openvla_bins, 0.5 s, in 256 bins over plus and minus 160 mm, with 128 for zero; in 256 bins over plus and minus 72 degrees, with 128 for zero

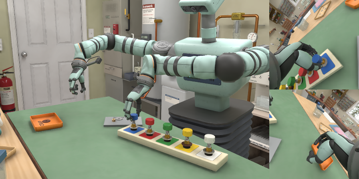R -232 20 1125, 16 98 15, -43 21 -88, 14, tips 14 20 90, 14 58 92, 6 36 62. L -3 95 980, 0 97 24, 61 -19 77, 34, tips 13 -16 104, 20 -62 105, 5 -63 106. Base. Camera 1263, 0 -97 -23

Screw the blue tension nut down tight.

128 128 128 128 128 128 47 128 128 128 128 128 128 128 128 128 128 128 128 128 74 115 66 128 123 128 128 134 128 128 135 128 128 128 128
